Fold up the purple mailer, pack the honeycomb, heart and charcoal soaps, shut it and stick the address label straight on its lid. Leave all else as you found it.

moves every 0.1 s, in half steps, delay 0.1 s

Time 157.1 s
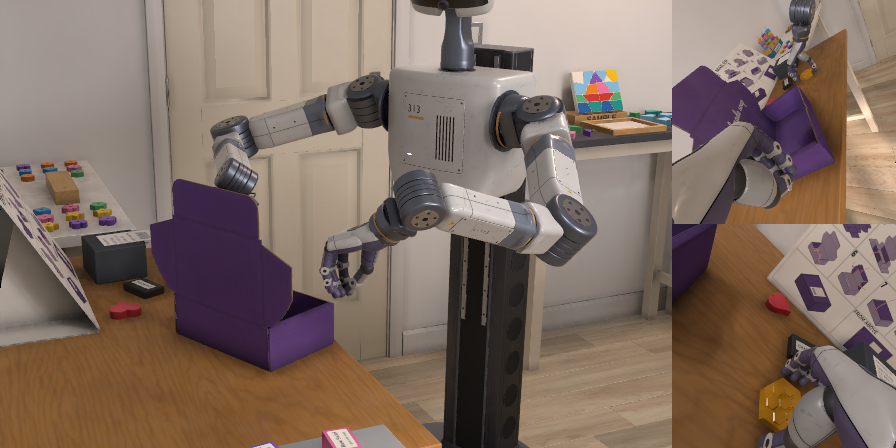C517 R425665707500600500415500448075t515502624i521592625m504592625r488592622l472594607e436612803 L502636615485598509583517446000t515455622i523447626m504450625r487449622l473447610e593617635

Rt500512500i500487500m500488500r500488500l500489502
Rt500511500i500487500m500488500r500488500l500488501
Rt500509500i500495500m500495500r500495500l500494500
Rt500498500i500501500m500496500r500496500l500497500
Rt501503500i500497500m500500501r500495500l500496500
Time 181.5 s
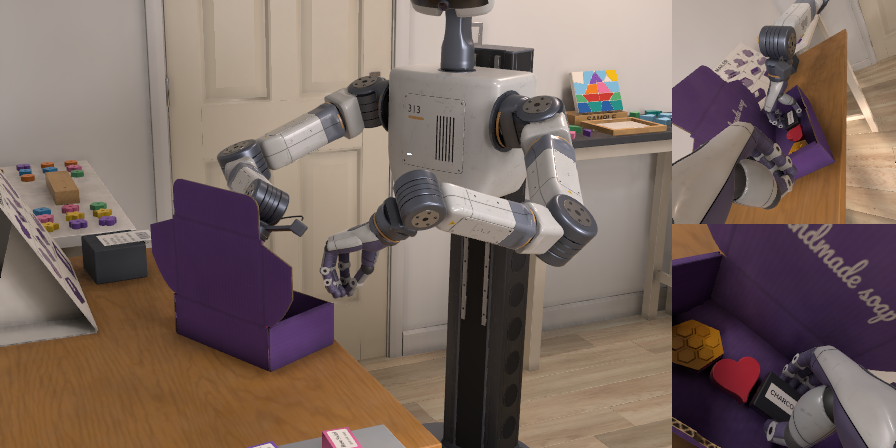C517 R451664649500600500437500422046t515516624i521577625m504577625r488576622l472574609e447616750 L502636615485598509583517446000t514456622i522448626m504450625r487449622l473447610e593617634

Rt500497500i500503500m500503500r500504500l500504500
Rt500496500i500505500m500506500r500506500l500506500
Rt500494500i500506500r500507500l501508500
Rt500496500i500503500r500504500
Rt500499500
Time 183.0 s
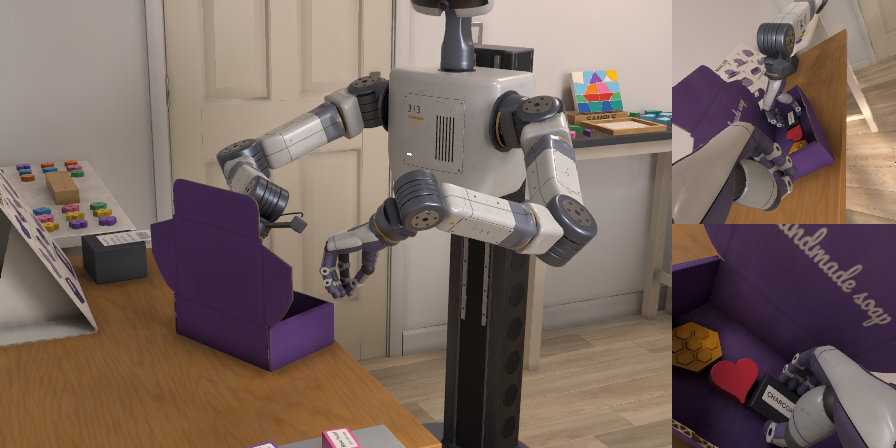C517 R451659649500600500437500422046t515515625i521577626m504576626r487575622l472576609e447615750 L502636615485598509583517446000t514457622i522448626m504450625r487449622l473447610e593617634

R503388501498498501500t500507499i500500499m500501499
R504388500498496501500t501513498i500498499m500500499
R506390499t501515498i500494499m500497499 Lt500498500
R510390496498496501500i500492499m500495499 Li499503499
R516390495t501514498i499490499m500493499r500498500l500499500
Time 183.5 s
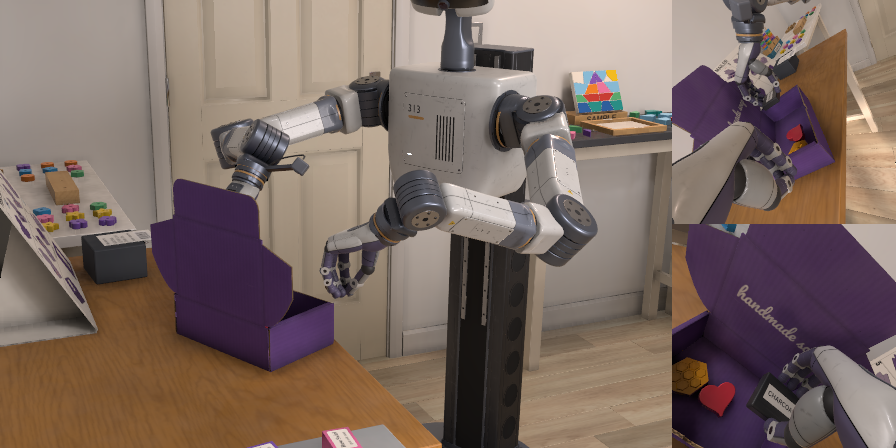C517 R451633649499600498439498421045t515518624i521578625m504578625r487572622l472574609e444603748 L502636615485598509583517446000t514457622i522448626m504450625r487449622l473447610e593617635

R517392494499498503500e503440482
R516390492499498503500 Lt500499500
R513390487498496501500i500491499l500499500
R507392481 Li500503499
R498394473498498501500
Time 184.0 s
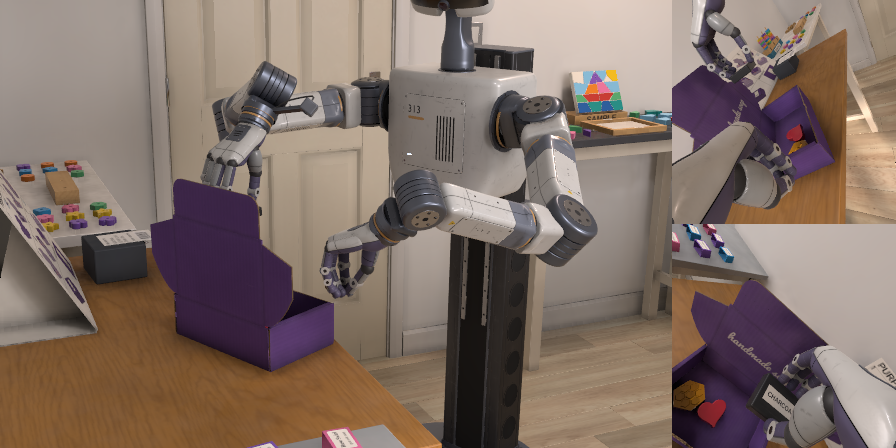C517 R455606646498600497441496419045t515517624i521577625m504576626r487571622l472573609e445589743 L502636615485598509583517446000t514457623i521448626m504450625r487449622l473447610e593617634

R488400465498498501500
R473412453498496501500
R462430441497496502500
R449476433
R444514431498498504500
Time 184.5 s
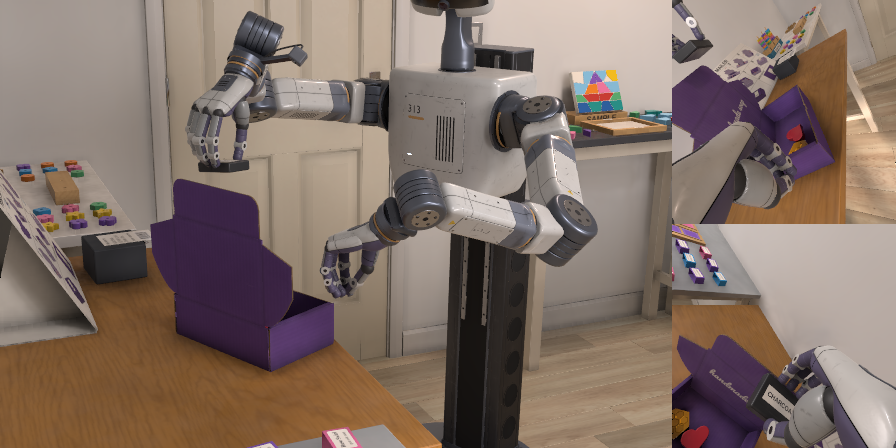C517 R450585636497600495443495418044t515517624i521577625m504576626r487571622l472573609e453575734 L502636615485598509583517446000t514457623i522448626m504450625r487449622l473447610e593617634

R457528453
hold
R496504498498500501500
hold
hold
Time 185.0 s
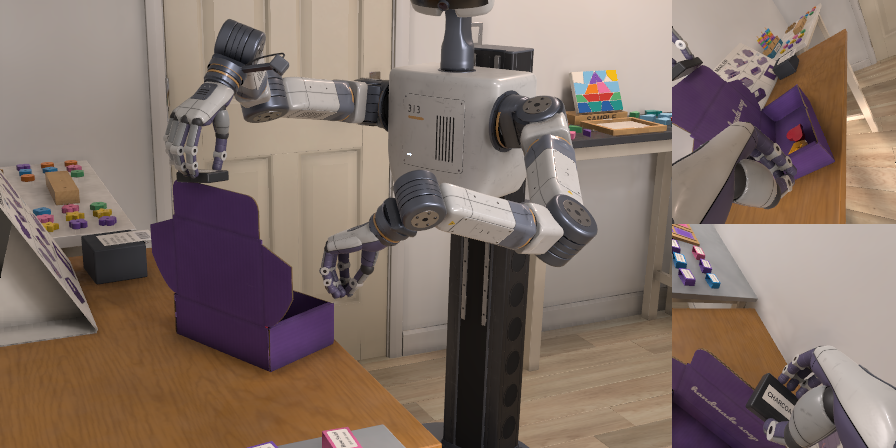C517 R443588628496600495444494418044t515517624i521577625m504576626r487571622l472573609e460573727 L502636615485598509583517446000t514457623i522448626m504450625r487449622l473447610e593617634

R521486522503502501500e484490517
R542476549504502502500e467488534
R553490571504502502500e454506547
R548526574506502501500t499515498
R529566559507502500500
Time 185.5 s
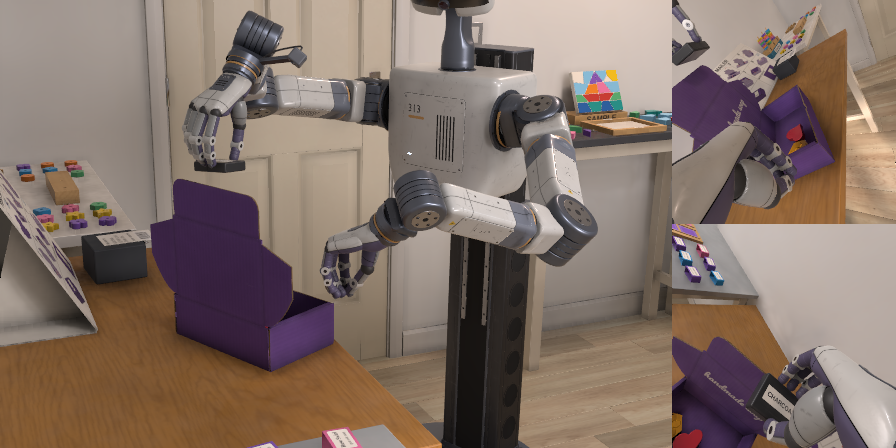C517 R451586638495600497443494418044t515517624i521577625m504576626r487571622l472573609e454573733 L502636615485598509583517446000t514457623i522448626m504450625r487449622l473447610e593617635

R513590541508502502500
R501604528508502502500t501511498i500493499m500495499r500498499l500498500
R496604521507502500500t502507498i500494499m500495499 Li499502499
R497586514506502501500t500495502i500503501m500501501r500499500
R497548507t500490502i500503501m500500501
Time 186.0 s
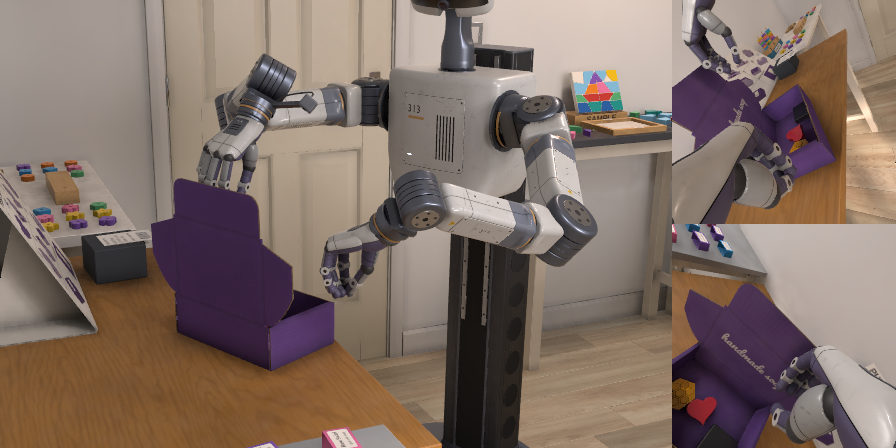C517 R453608647493600502441498419016t516535622i521565624m504568624r487569621l472571609e447586740 L502636615485598509583517446000t514457623i521448626m504450625r487449622l473447610e593617634

Rt499491502i500503501 Li500503499
hold
R500500500t500496500i500503500m500503500r500503500l500503500
R498514501t500484500i500515500m500515500r500513500l500515500
R497536502500502500500t500473500i500526500m500526500r500523500l499522499
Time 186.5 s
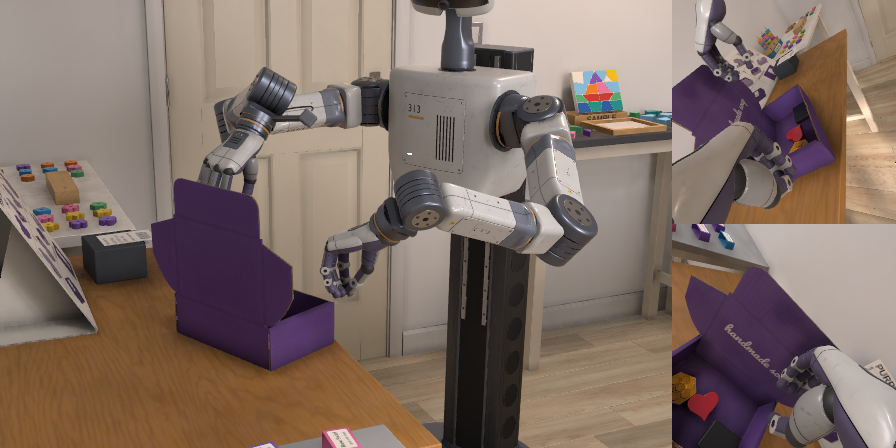C517 R452612647493600503441498419032t515523624i521571625m504571625r487571622l472573609e446589741 L502636615485598509583517446000t514456623i522448626m504450625r487449622l473447610e593617635

R496552505501504502500t500468499i500532499m500526501r500527501l499524495
R496556505503504501500m500523500r500521499l501515494
R496556505503504501500t500489498r500512499l501509495
R495554503r500507499l500506497
R495556503500504500500
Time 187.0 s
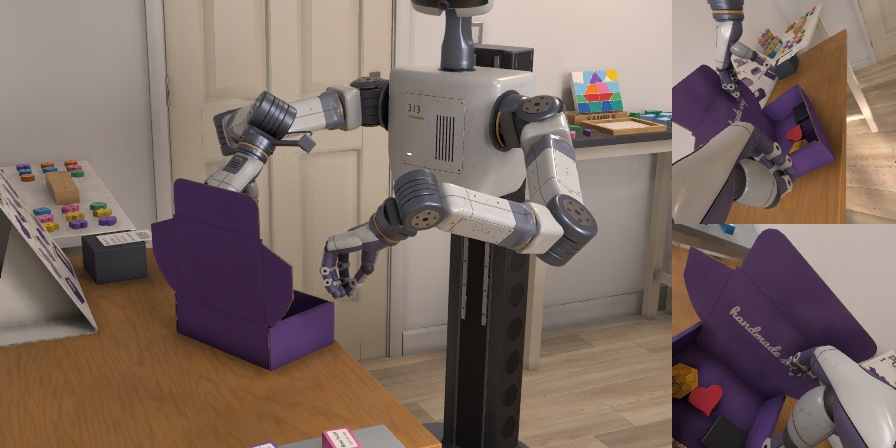C517 R451624648492600505439499421096t515489623i521606624m504606626r487604622l473600605e446595743 L502636615485598509583517446000t514456623i522448626m504450625r487449622l473447610e593617634

R495554503500504500500
R498556504503504501500
R498554504503504501500e502522503
R498554504e500518507
R496554505500504500500
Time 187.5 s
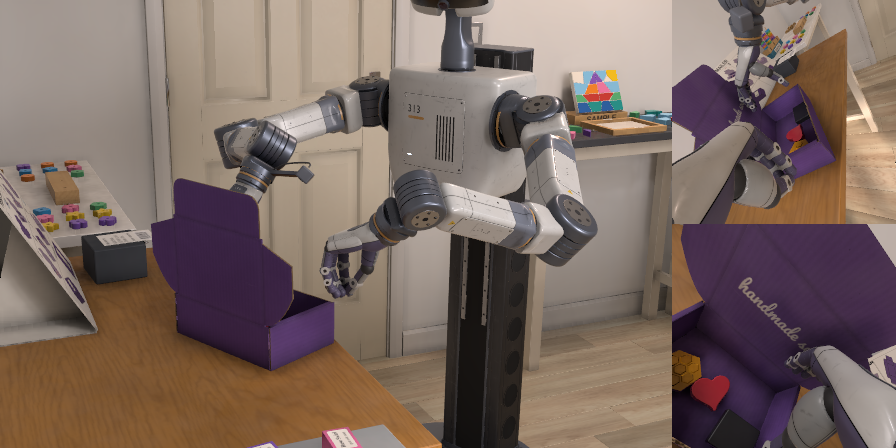C517 R451637649492599506436500423096t515488623i521606624m504606626r487606622l472604603e446602744 L502636615485598509583517446000t514456623i522448626m504450625r487449622l473447610e593617635

R496540505
R497520502
hold
hold
hold
hold
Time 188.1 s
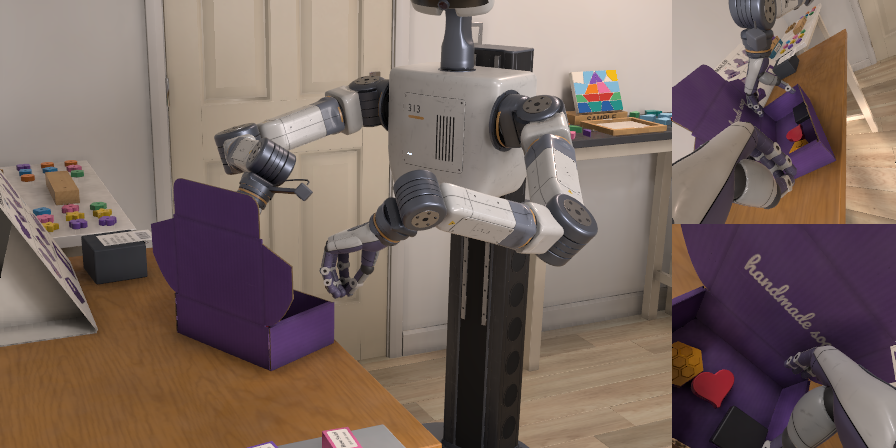C517 R450644650492599506435500424096t515488623i521606624m504606626r487606622l472604603e446605745 L502636615485598509583517446000t514456623i522448626m504450625r487449622l473447610e593617635

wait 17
Lt500500499
hold
Li500502499
hold
Lt500499500
hold
hold
hold
Lt500499500
R500504500 Li499503499
R501528502
R501558502
R500574504
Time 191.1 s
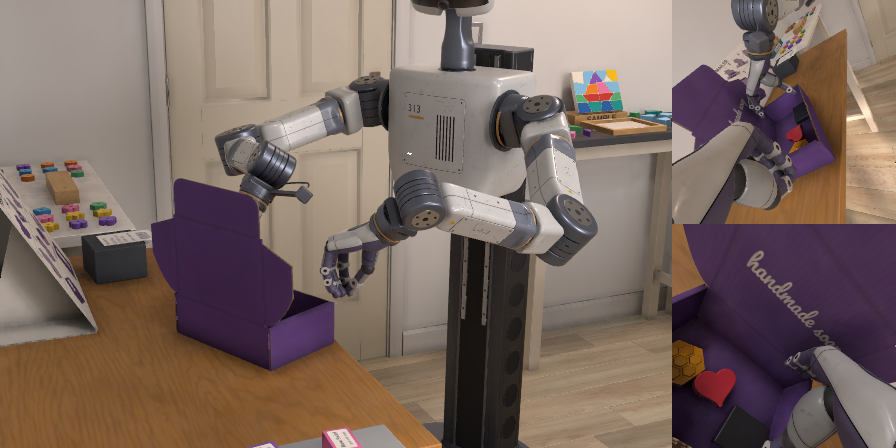C517 R450647650492599506435500424096t515488623i521606624m504606626r487606622l472604603e446606745 L502636615485598509583517446000t514457622i521448626m504450625r487449622l473447610e593617635

R502570503
R503556505
R502542503
R501530502
R501526502e502504499
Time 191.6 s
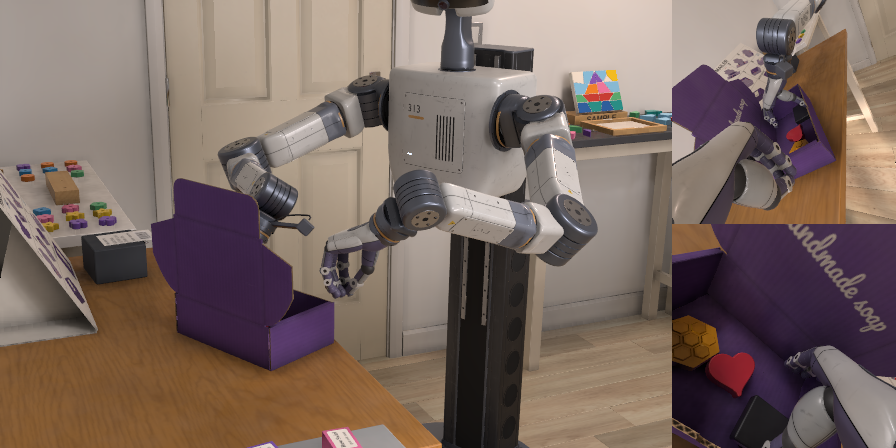C517 R450661651492599506435500424096t515488623i521606624m504606626r487606622l472604603e448614747 L502636615485598509583517446000t514457622i521448626m504450625r487449622l473447610e593617635

R500516500
Rt501501501
R499502498
Rt501503501i500497501m500497500r500497500l500499501
Rt501505502
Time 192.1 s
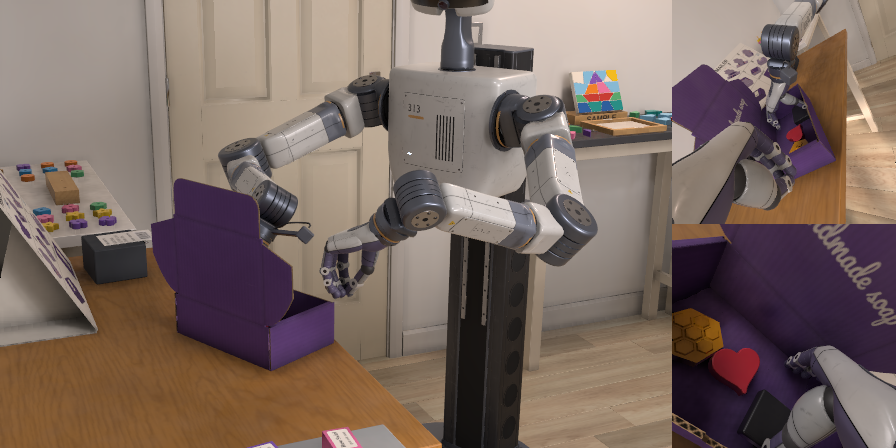C517 R450664651492599506435500424096t515487623i521606624m504606626r487606622l472604603e448614747 L502636615485598509583517446000t514457622i521448626m504450625r487449622l473447610e593617635

hold
Rt500503501
Rt500503501i500497500m500497500r500497500l500498501
Rt500506502i500497501m500499500r500494500l500496502
Rt500510502i500496501m500499500r500495500l500496502
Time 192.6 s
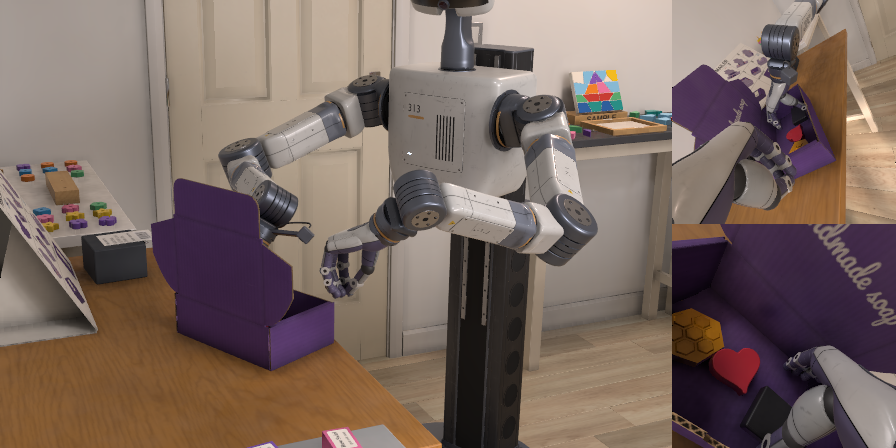C517 R451664651492599506435500424094t516492624i521601625m504602625r487601622l472601604e448614747 L502636615485598509583517446000t514457622i521448626m504450625r487449622l473447610e593617635

Rt500515503i500494502m500498501
Rt500509501i500495501m500498500
R499502498t500507501
Rt500504500i500498500
Rt500504500i500501500m500499500
